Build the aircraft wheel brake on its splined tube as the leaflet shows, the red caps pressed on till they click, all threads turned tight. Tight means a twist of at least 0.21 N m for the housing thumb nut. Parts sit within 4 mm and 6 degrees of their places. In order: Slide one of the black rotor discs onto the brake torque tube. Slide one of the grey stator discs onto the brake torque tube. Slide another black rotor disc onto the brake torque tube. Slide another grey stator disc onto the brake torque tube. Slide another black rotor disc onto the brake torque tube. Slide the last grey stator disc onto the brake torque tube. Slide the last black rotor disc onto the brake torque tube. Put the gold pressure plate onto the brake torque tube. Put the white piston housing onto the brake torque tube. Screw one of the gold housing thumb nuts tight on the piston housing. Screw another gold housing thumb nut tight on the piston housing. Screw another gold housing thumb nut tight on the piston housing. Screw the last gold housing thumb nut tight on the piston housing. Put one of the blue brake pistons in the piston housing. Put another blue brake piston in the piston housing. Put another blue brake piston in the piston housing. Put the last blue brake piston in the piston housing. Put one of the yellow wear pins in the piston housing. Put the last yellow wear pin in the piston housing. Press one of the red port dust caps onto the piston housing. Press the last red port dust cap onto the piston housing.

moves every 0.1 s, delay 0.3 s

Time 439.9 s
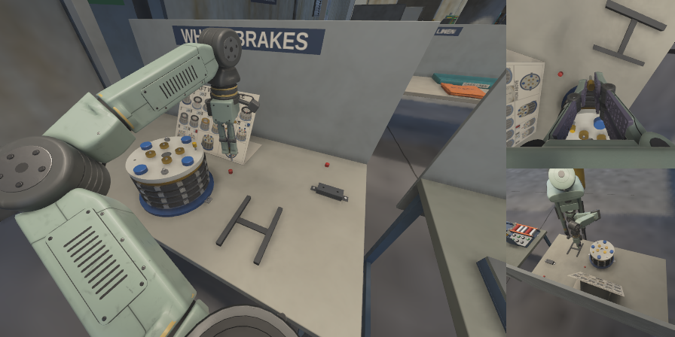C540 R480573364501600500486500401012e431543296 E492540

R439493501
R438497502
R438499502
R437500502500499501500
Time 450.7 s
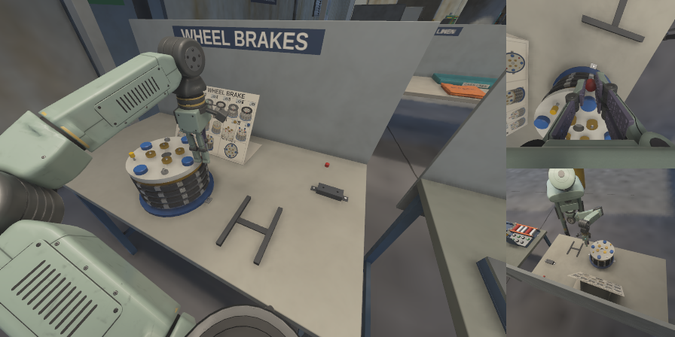C540 R462576356499600501482501402016e422545283 E492540

R494494484
hold
hold
hold
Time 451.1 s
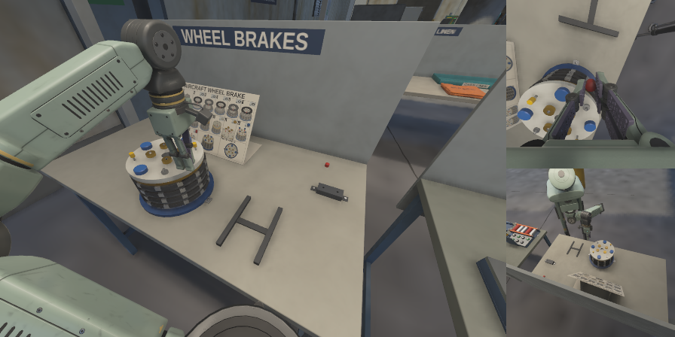C540 R457570341500600500478500403016e417544269 E492540

B504502500
B514509500
R499501501 B527517500
B538524500
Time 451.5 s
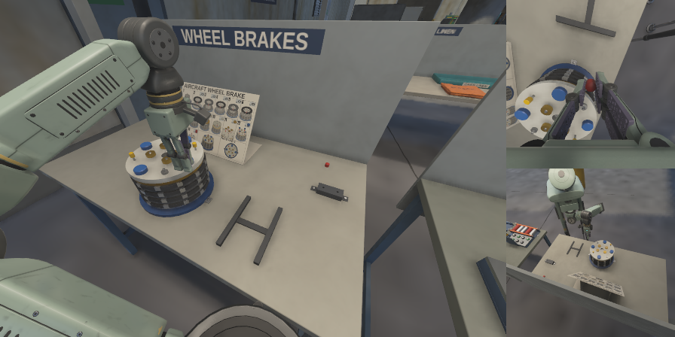C540 R457570341500600500478500402016e417544268 E492540

B544528500
B543528500
B536523500
B525516500
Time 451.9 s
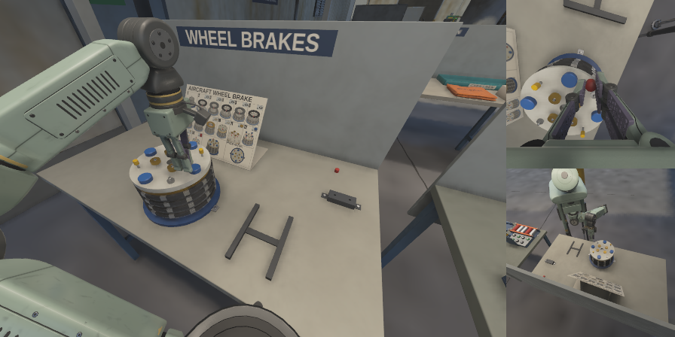C540 R457570341500600500478500402016e419544265 E492540

B511507500
hold
hold
hold
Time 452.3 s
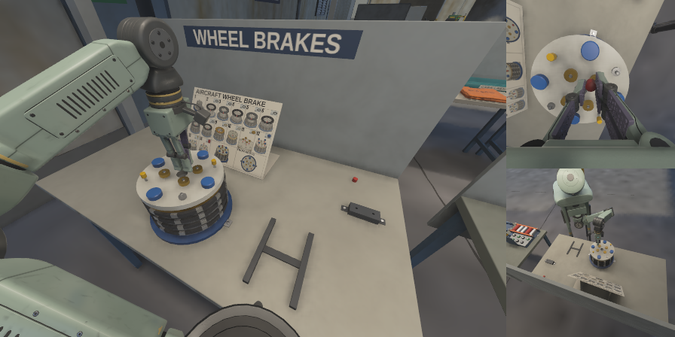C540 R457570340500600499478499402016e418544267 E492540

hold
hold
hold
R497500493
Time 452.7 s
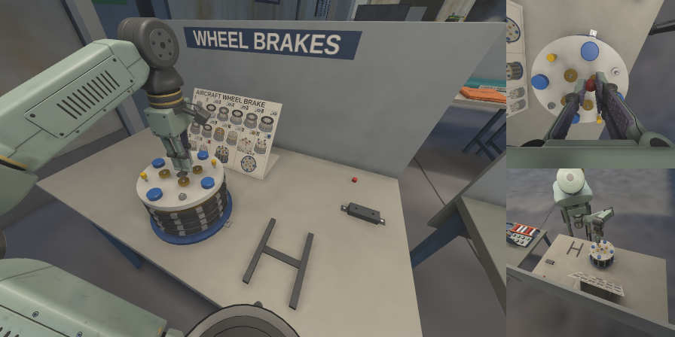C540 R457570341500600500478500402016e417544268 E492540

R493503484
R489507475500499500500e495496468
R488510472e496494461
R491511478500499500500
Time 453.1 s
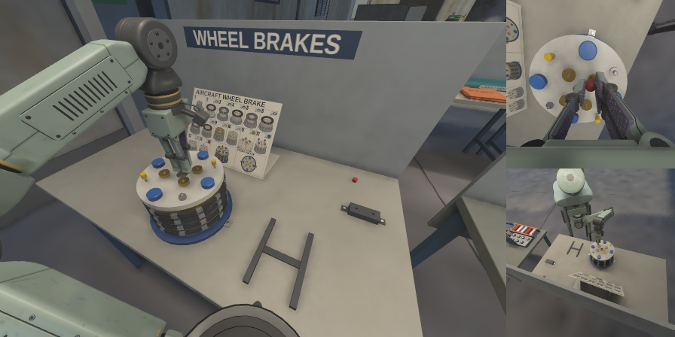C540 R456570339500600500478500402016e417544267 E492540

R494510487
R497507494
hold
hold
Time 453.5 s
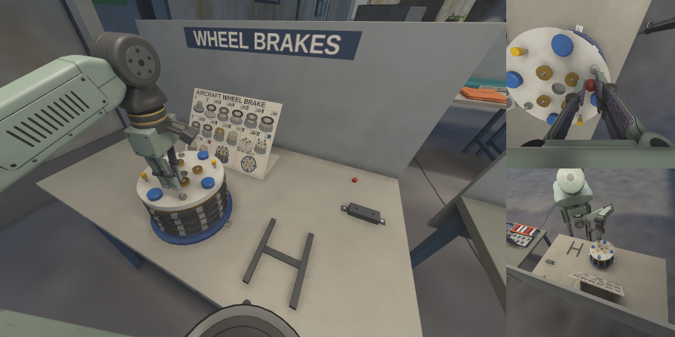C540 R452575329500600501479500402016e415544253 E492540

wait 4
R501500500500500500490
R503501499
R505502498
R505503498
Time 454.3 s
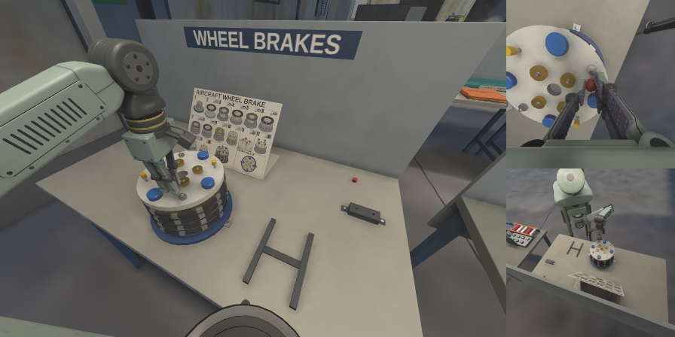C540 R451576328500600500479500402016e414546252 E492540

R505503499
R505503499
R505503499
R504503499
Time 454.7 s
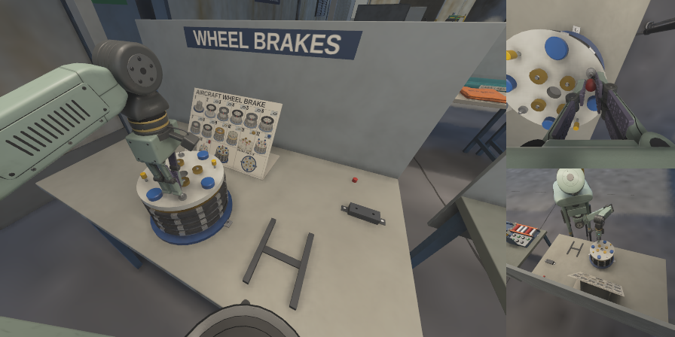C540 R453576327499600500479500402016e414546252 E492540

R503504499
R501505500
R500505500
R500505500
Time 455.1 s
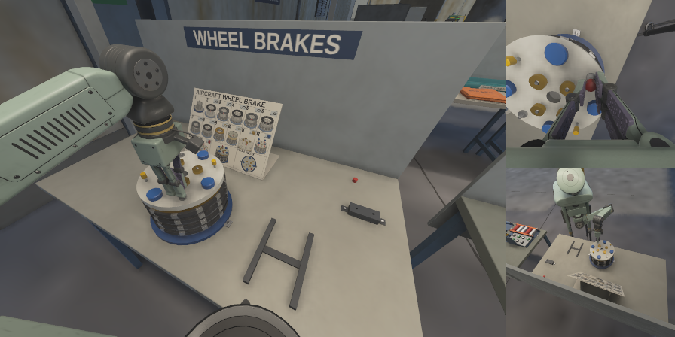C540 R455578327500600500479500402016e414546252 E492540

R499506500
R499505500
R500505500
R500506500
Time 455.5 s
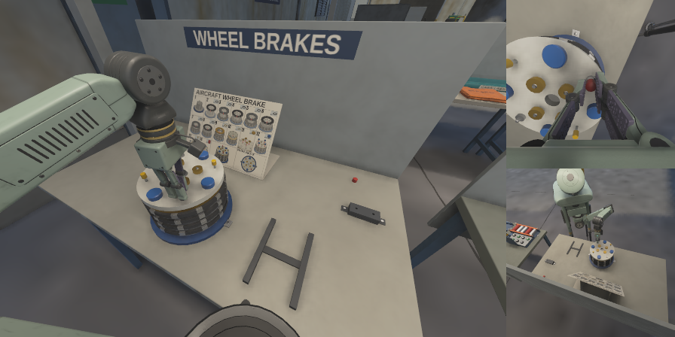C540 R455580326500600500479500402016e413547252 E492540

R500508500
R499510500
R499512500
hold
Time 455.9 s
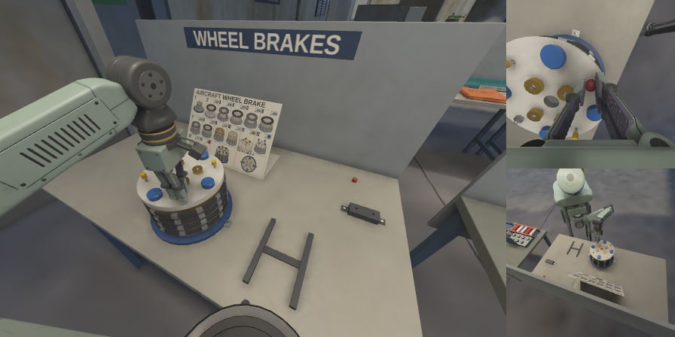C540 R455581327500600500479500402016e413548252 E492540

hold
hold
R499506500499500500511
R499501500
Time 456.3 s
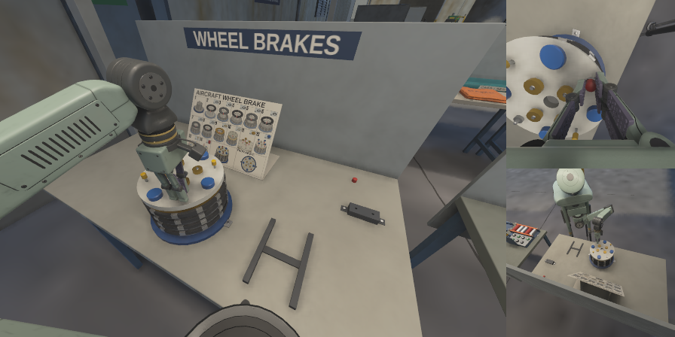C540 R455582327500600501479501402016e413548252 E492540

R499499500
R500496500
hold
R501498501
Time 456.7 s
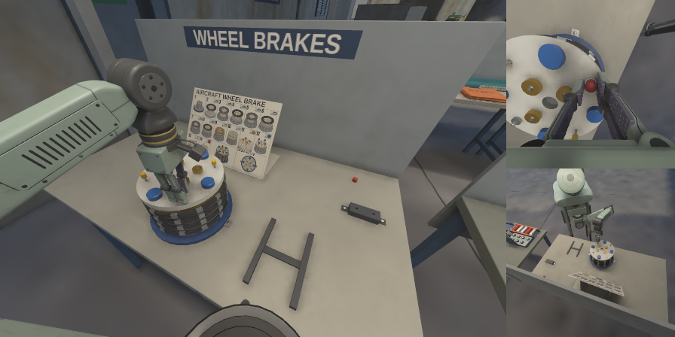C540 R455582326500600500479500402025e413548251 E492540

R502490501
R505481502500500500511
R519479507
R534480513e514476524
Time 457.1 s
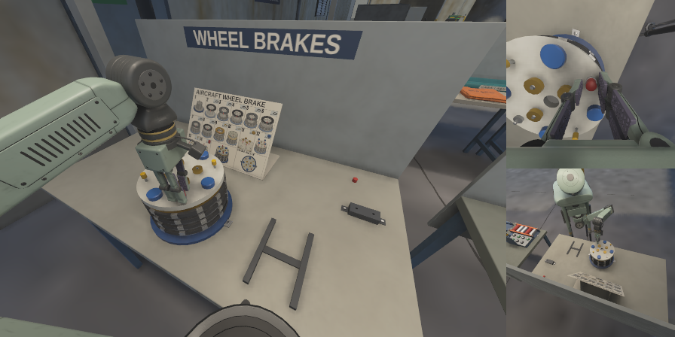C540 R455580327500600500479500402027e413548252 E492540

R546478518e520471532
R551476519e524471536
R549471519e523482543
R547470519e523487544
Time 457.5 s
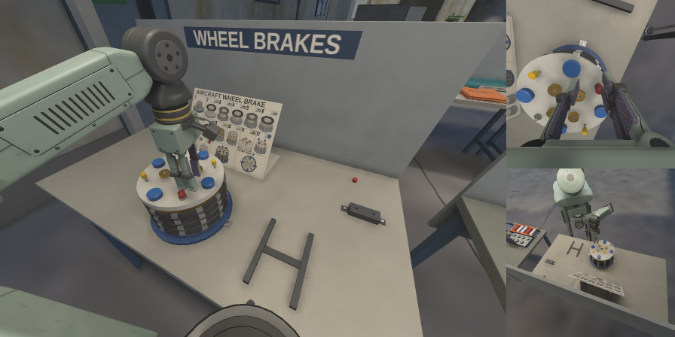C540 R466571331500600500479500402038e417540258 E492540

R548488519500499499500e522497547
R552508520e522504547
R553521521e522514550
R552525520e524514547
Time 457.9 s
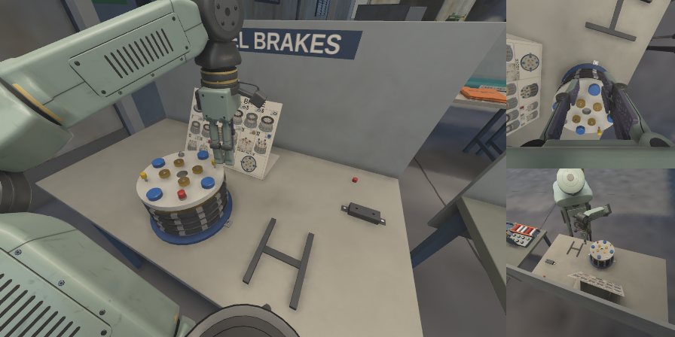C540 R487559339500600500480500402038e428531276 E492540

R551526520e528508540
R551526520e531507537
R552527520e534517542
R552527520e536519539
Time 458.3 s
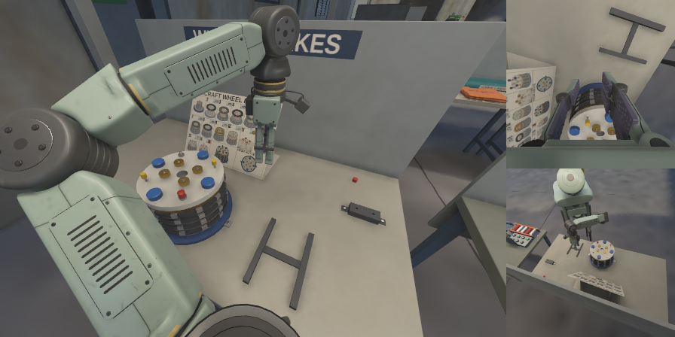C540 R510568348500600499480499402038e438534297 E492540

R553528521501499499500
R553527521
R551526520
R550527520
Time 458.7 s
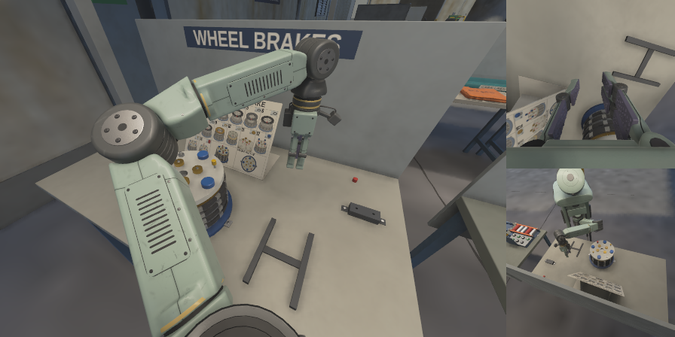C540 R533579356500600499481499402038e454539314 E492540

R551527521
R552527521
R552527521
R552528521
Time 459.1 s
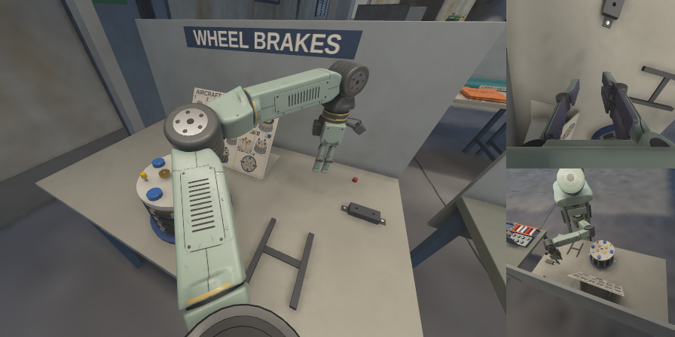C540 R556590365500600499481499402038e473544326 E492540

R551528521501499500500
R550530521
R547529520e556517497
R541526517
